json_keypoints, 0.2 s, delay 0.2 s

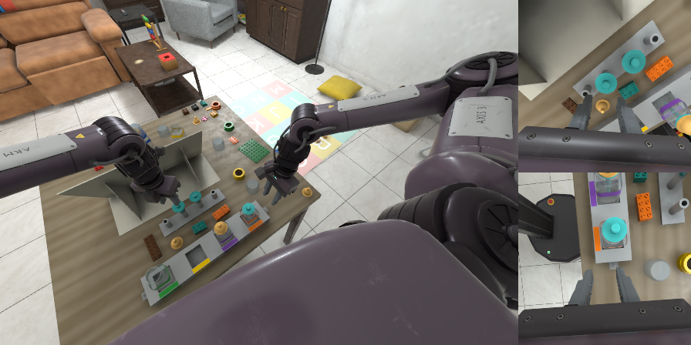R 360 -209 147, -4 30 -95, 99 15 0, 34. L 496 85 157, 0 0 -100, -57 -82 0, 36. Base. Head -28 55. Camera 119 -36 719, 50 -27 -82, -47 -88 0
{"right": {"points": [365.5, -245.7, 261.2, 333.9, -213.3, 146.8, 387.1, -205.3, 147.0]}, "left": {"points": [496.2, 85.0, 276.8, 480.2, 62.5, 156.7, 512.3, 108.2, 156.9]}, "base": [0.0, 0.0, 0.000], "head": [-0.494, 0.966]}

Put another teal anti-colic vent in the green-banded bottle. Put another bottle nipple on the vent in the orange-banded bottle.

{"right": {"points": [366.4, -342.0, 231.6, 337.8, -332.2, 112.4, 391.1, -324.2, 112.4]}, "left": {"points": [514.9, 14.2, 261.2, 499.2, -8.6, 141.1, 531.3, 37.1, 141.3]}, "base": [0.0, -0.1, 0.000]}
